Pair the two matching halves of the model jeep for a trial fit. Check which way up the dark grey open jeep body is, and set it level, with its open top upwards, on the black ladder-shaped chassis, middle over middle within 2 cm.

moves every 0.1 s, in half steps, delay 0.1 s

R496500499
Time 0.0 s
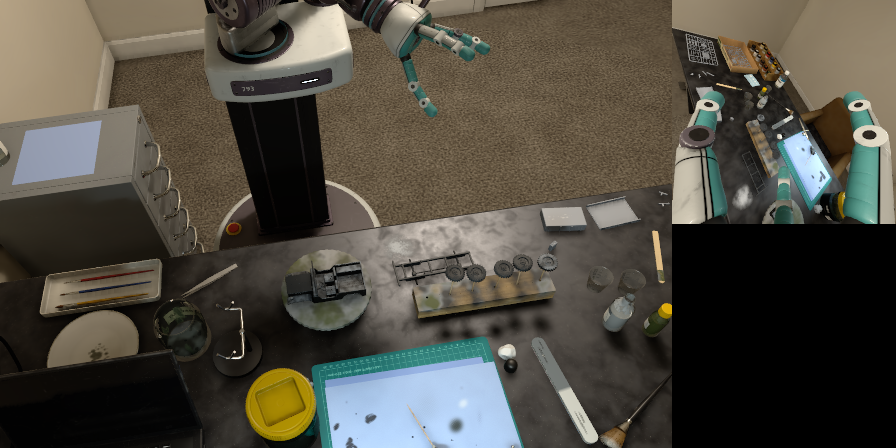C554 R534633414574533441440493420119t500431623i559534623m441534623e468565467

R492502494501500504500
R483506488500502511500
R468514481497504520500
R454522472495504527500
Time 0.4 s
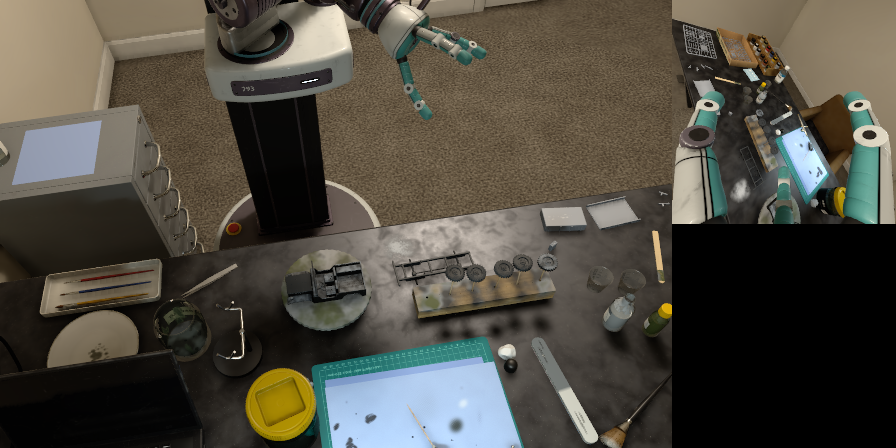C554 R532634413571537440440489421119t500431623i559534623m441534623e467565467

R444528465495506530500
R438534459494506531500
R433540457495506532500
R430544454497506534500
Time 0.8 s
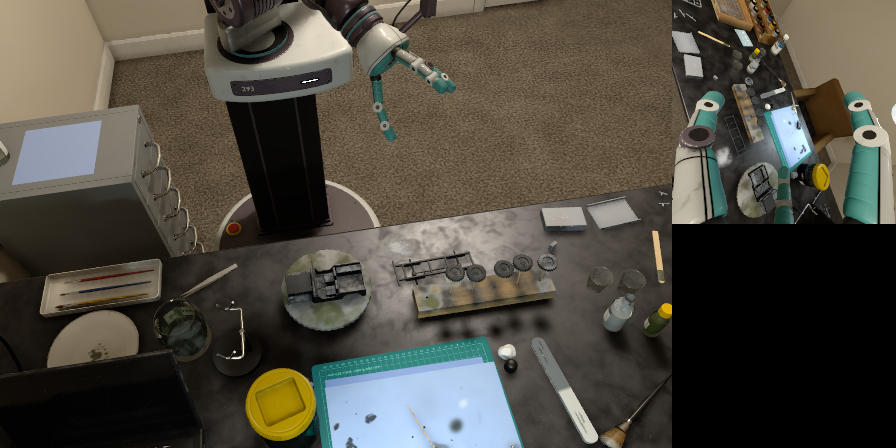C554 R520641405559549436441473424119t500431623i559534623m441534623e465565466

R426548452499506534500
R426552452501506533500
R426554452504506533500
R426556452505504531500
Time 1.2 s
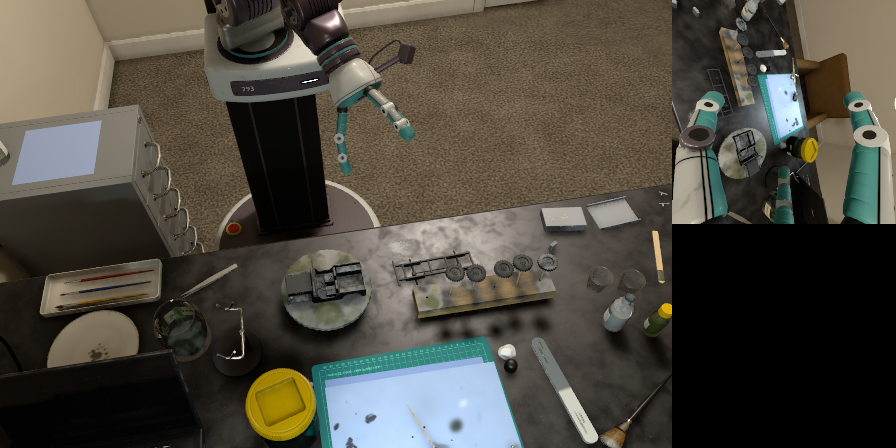C554 R506653396543562434447458426119t500431623i559534623m441534623e465567459

R427558454508504528500
R429562455509504527500
R430564456514504526500
R433566457518504524500
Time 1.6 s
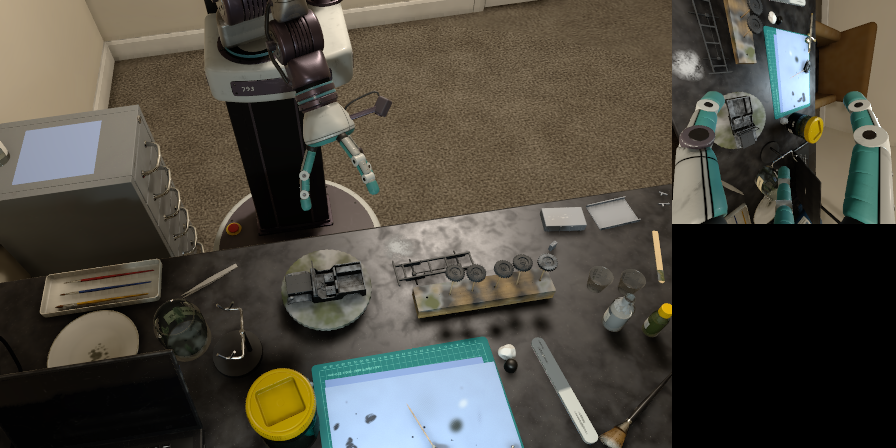C554 R491666387527574438455453425119t500431623i559534623m441534623e466571448

R436568459521502522500
R438572462525502520500
R447568468528502517500
R457562472530502513500
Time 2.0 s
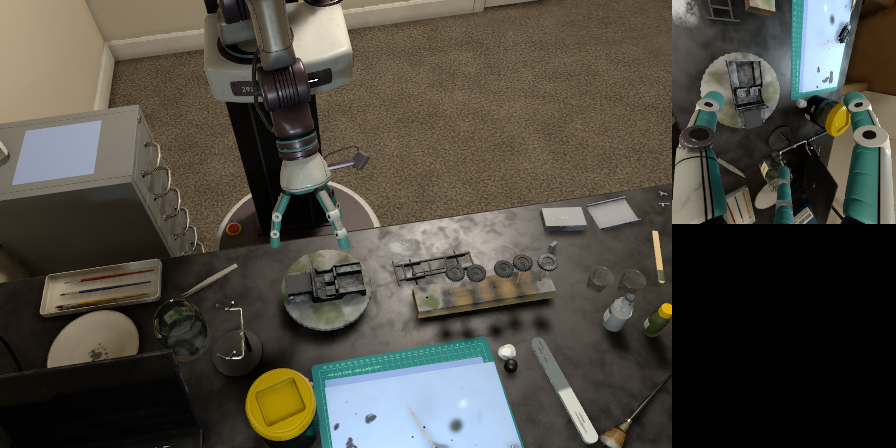C554 R479682379513587452461460417119t500431623i559534623m441534623e465580434

R468550481525502509500
R478536488520502506500
R486522494513502504500
R492510497507500502500
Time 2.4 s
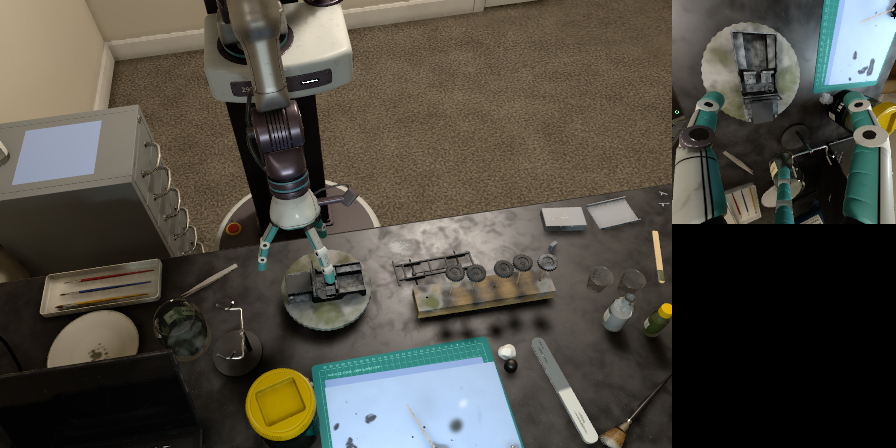C554 R473692376507594468462472412119t500431623i559534623m441534623e463588425

R494504500
hold
hold
hold
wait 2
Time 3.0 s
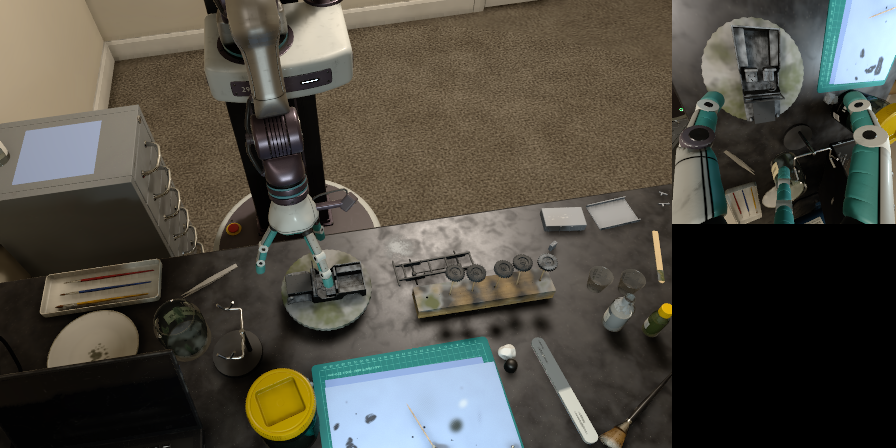C554 R473693376506595469462474411119t500431623i559534623m441534623e463590423

R496496501
hold
hold
R497504503503500500500t500501500i499500500m501500500
R494522506513502502500t500512500i490494500m510494500
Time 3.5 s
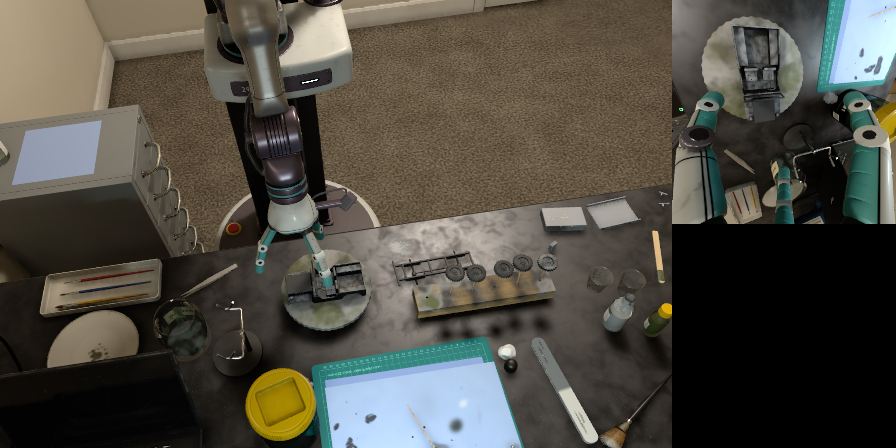C554 R473693376506595469462474411119t500431623i559534623m441534623e463590424

R490542507521502505500
R489560505524502505500t500510499i491495499m509495499
R493568504523502503500t500506499i491495499m509495499
R496564504516502502500t500506500i490494500m510494500
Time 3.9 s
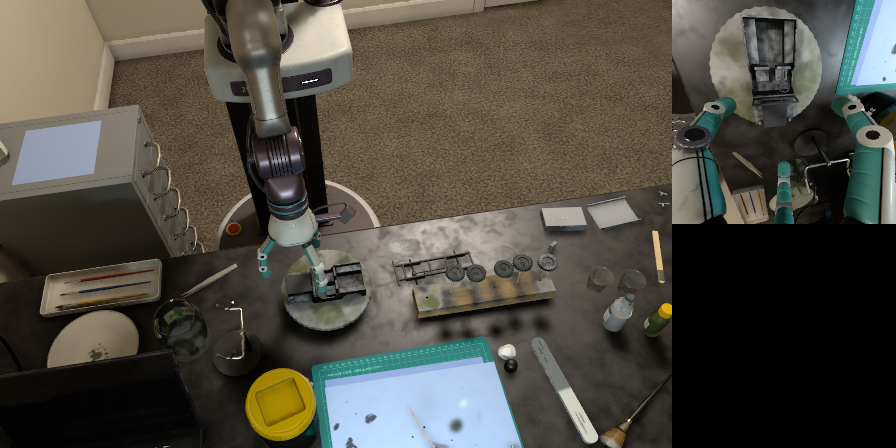C554 R471701377503598482461485409100t500443623i549528623m451528623e463597418

R497554503507500502500t500505500i489494500m511494500
R497538503t500506500i489494500m511494500
R497524503500500500500t500507500i490494500m510494500
R499512501t500508500i490494500m510494500
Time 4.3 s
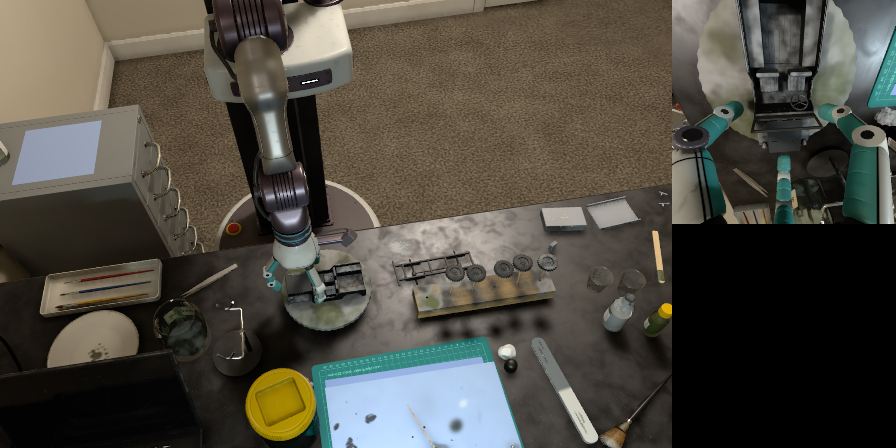C554 R471713378502599490461491408076t500451623i537521623m463521623e464607413

Rt500509500i501501500m504498500
Rt500501500i500500499
Rt500501500i493496499m505497499
Rt500504500i484491497m511493497
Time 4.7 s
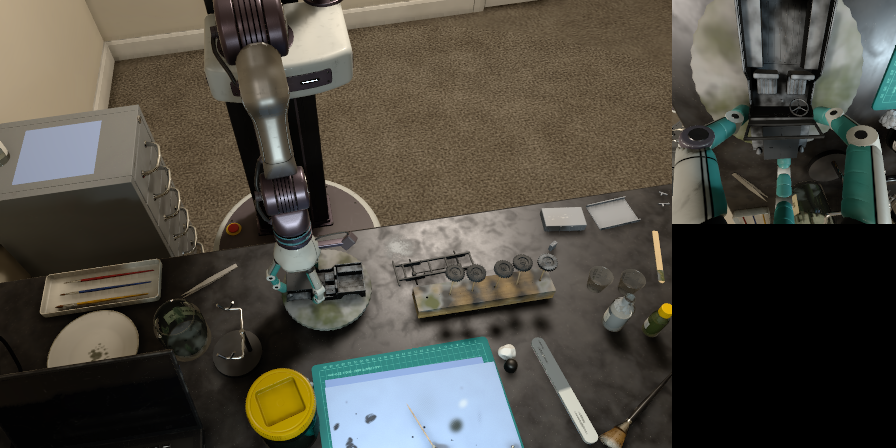C554 R471715378502599490461491408064t500458623i533519623m470517623e464609413

Rt500509499i482490495m515491495
Rt500510499i485492496m513493496
Rm511494497
R497496500
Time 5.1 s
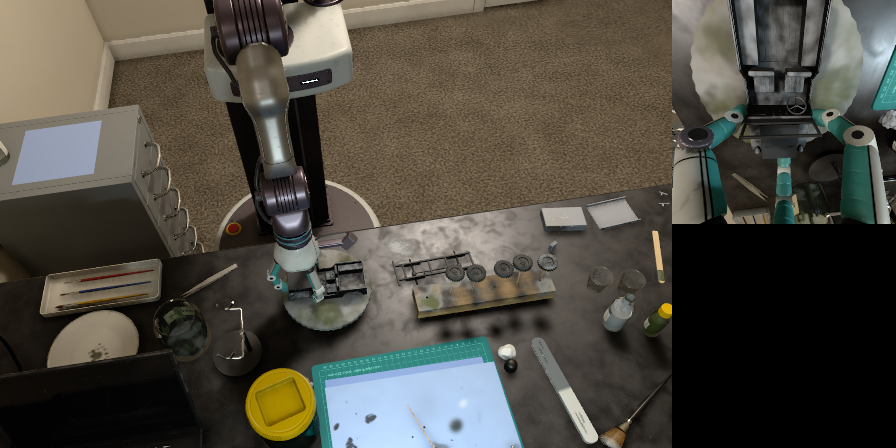C554 R471715378502599490461491408058t500457623i529517623m473515622e465609413

R497488500
R499474501
R503454503
R510440504
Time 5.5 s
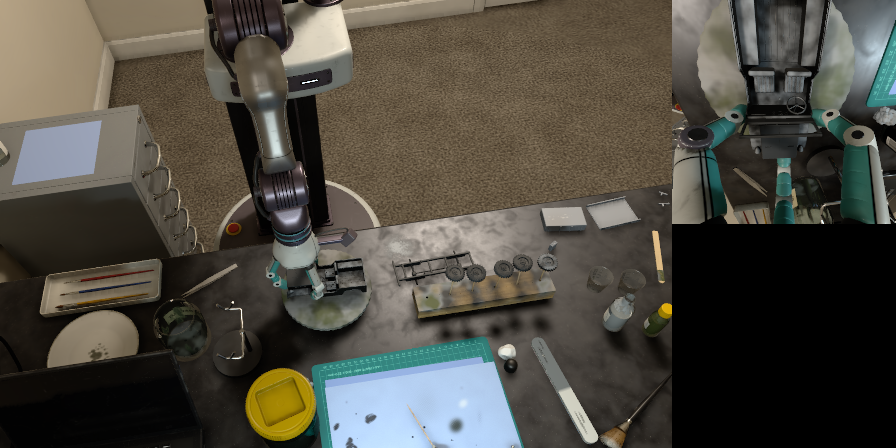C554 R471711377502599490461491408058t500457623i529517623m473515622e464607413

R525432509501500499500
R544430513
R563444519501498499500
R577462522501498499500i487491496m510493497
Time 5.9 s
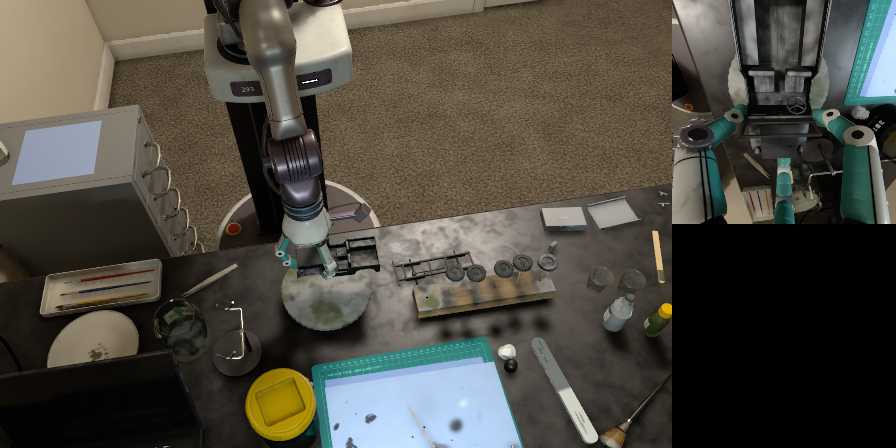C554 R478697379503599490461492408058t500457623i529517623m473515622e467596420

R586478523i487491496m510493497
R589490523501500499500i487491496m510493497
R590502524501500499500i487491496m510493497
R590510524501498499500i487490496m510493497
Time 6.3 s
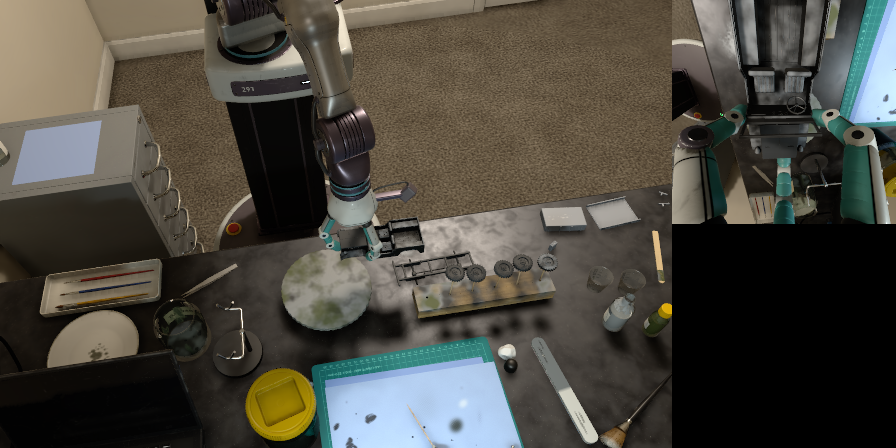C554 R497693384504600491462494408058t500457623i529517623m473515622e476594425

R584522524501498499500i487490496m510493497
R576532521i487490496m510493497
R556538515500498497500i487490496m510493497
R535538510i488490496m510493497
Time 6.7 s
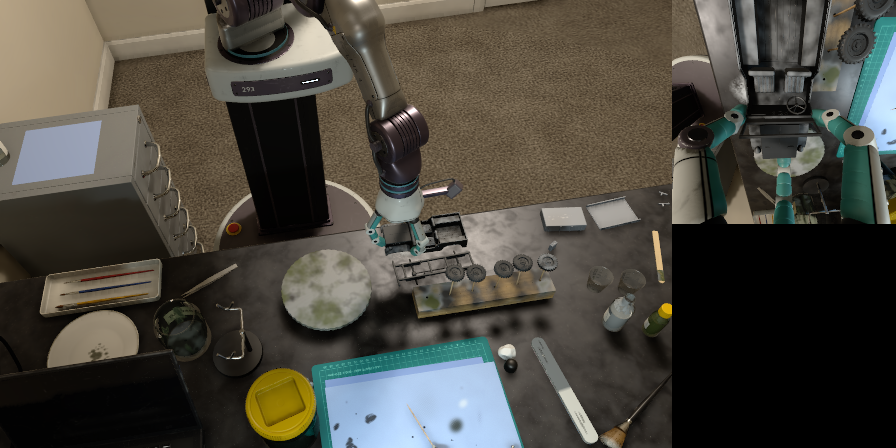C554 R515699388505600493462495407058t500457623i529517623m473515622e488600427

R518528507i488490496m510493497
R507516504i488490496m510493497
R500506503500498500500i488489496m510493497
R499500501i488489496m510493497
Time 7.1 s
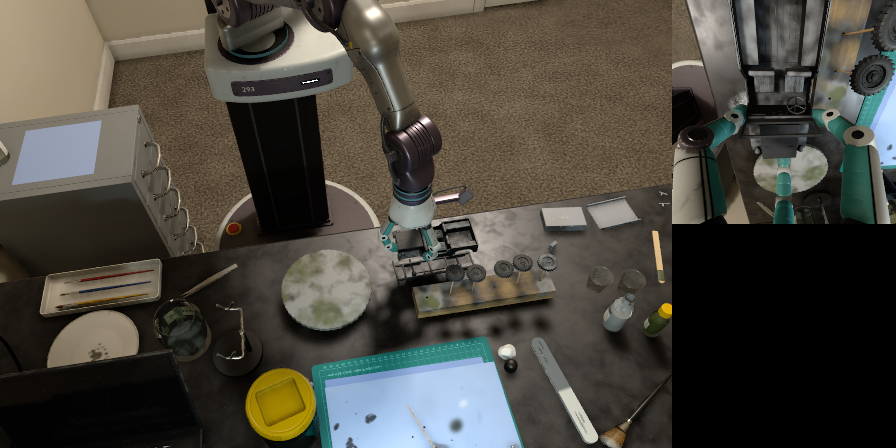C554 R519704389505600493463495407058t500457623i529517623m473515622e492606426

Ri488489496m510493497
Ri488489496m509492497
R497500500i488489496m509492497
R500512497499498499500i488489496m509492497
R503528494499494499500i488489496m509492497
R504542493500492500500i488489496m509492497
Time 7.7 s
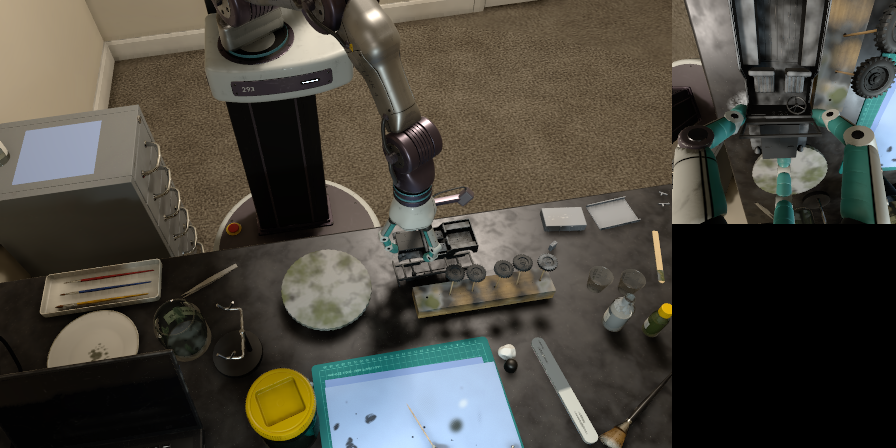C554 R519705389505600493464495407058t500457623i529517623m473515622e492607426

R503548494500494500500i488488496m509492497
R500544497t500510499i488488496m509492497
R499534499i488488496m509492498
R499520501i488488496m509492498
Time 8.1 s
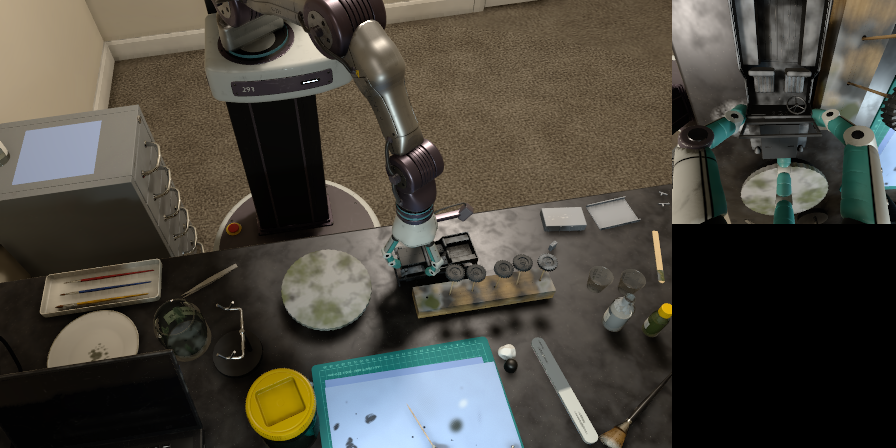C554 R520715388505600493468495405058t500457623i529517623m473515622e494616423

R499510501i489488496m509492498
Ri489488496m509492497
Ri489488496m509492497
Rt500511499i489488496m509492497
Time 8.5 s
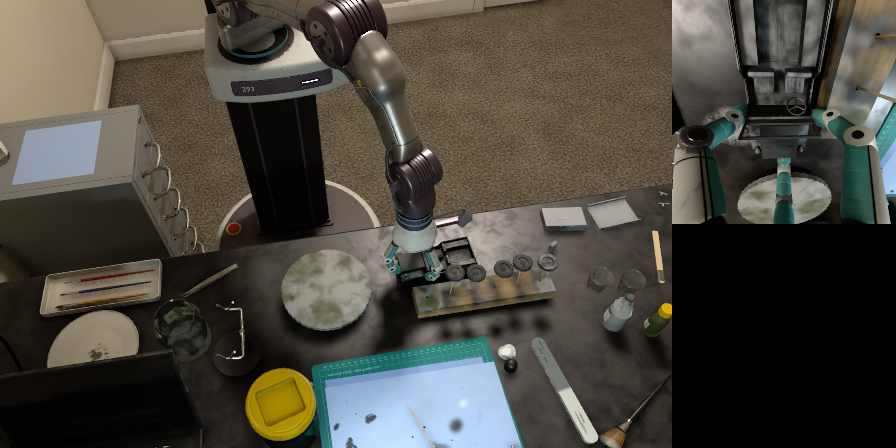C554 R520718388505600493468495405058t500457623i529517623m473515623e494618423

Ri489488496m508492497
Rt500508499i491492498m506494498
R497500503t500503500i497497500m502498500
R497498503500498500500t500499500i501500500m499500500
R497498506t500497500i502501500m497502500
R497496506t500495500i504502500m496502500
R497488503t500491500i511506500m487508500
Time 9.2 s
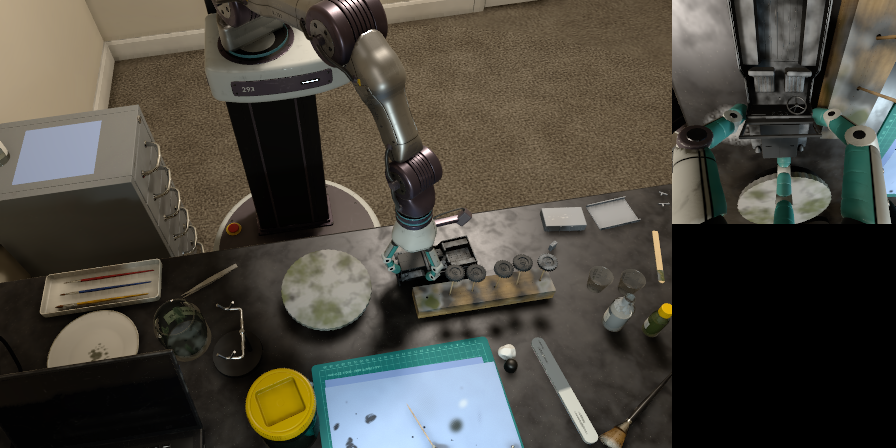C554 R520718388505600493469495405062t500455623i531518623m472516623e494618423

R497478503499500499500t500495500m489507500
R497462503497500497500t500501500i506504500
R496446504492500494500t500505500
R491430508485500487500
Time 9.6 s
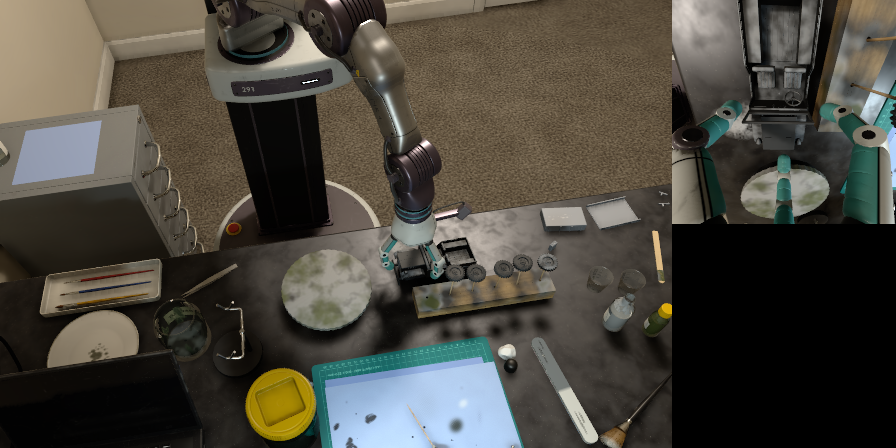C554 R520714388506599491469494405082t500449623i540523623m461523623e494613424

R487420515478500483500
R483424520475500480500
R481434521475500480500
R481442521475500480500
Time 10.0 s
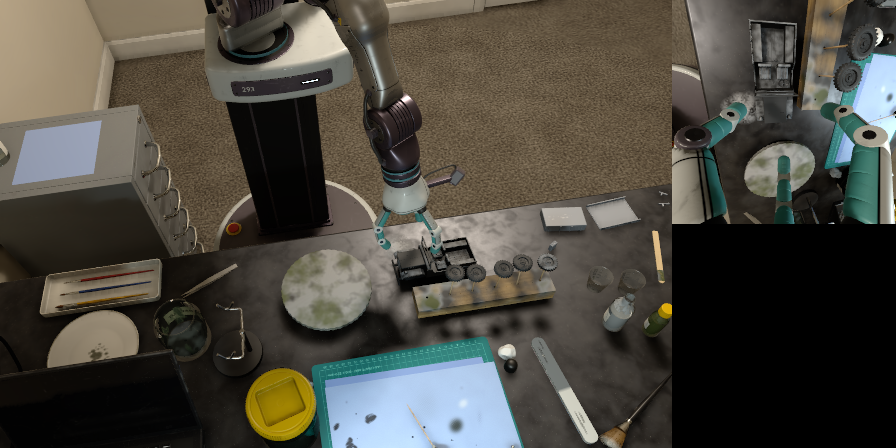C554 R518698391518595476468483407080t500453623i540523623m460523623e489596431

R480448522473500478500
R478454524475500480500
R478458524476500481500
R483466520480500486500
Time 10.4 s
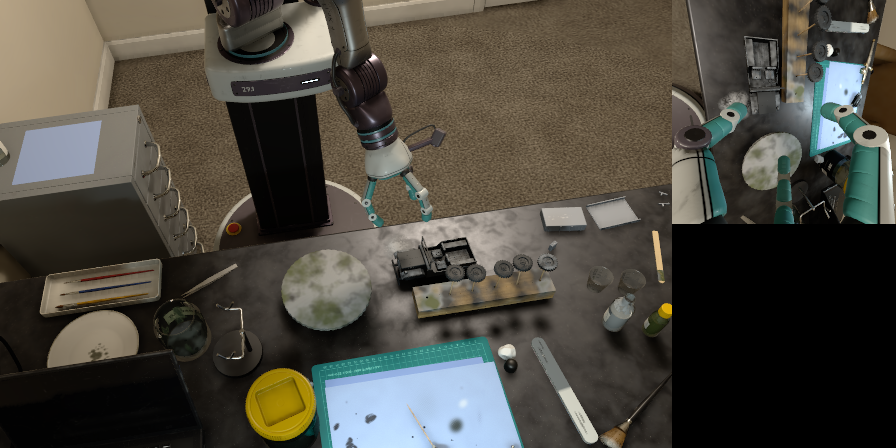C554 R515686395532585458464470412080t500453623i540523623m460523623e483585438

R486476514486500488500
R490488507492500494500
hold
hold
